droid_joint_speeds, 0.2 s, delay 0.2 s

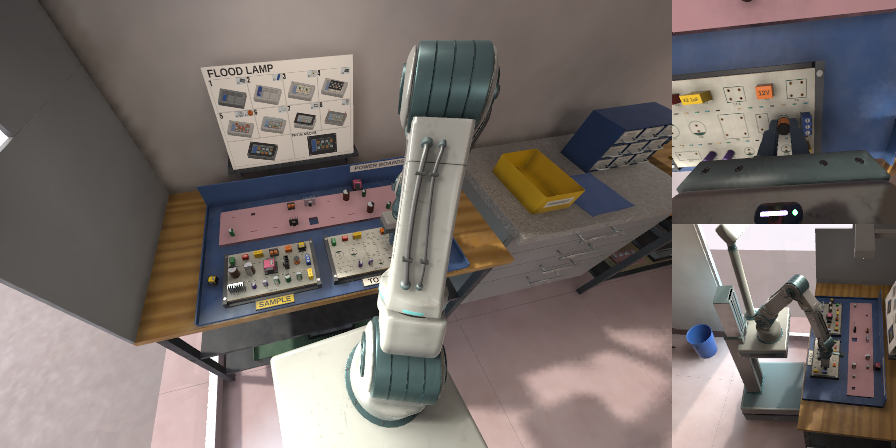R joints 23 30 -8 127 10 24 -34, 399 -199 856, 0 0 -100, -8 -100 0, 15. Torso joints 525. Base. Head -18 51. Camera -4 127 1531, 60 -19 -78, -31 -95 0

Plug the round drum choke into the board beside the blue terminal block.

[0.00, 0.03, 0.01, -0.01, 0.01, -0.02, 0.00, 1.00, -0.001, 0.000, 0.000, 0.00, 0.00, 0.00]
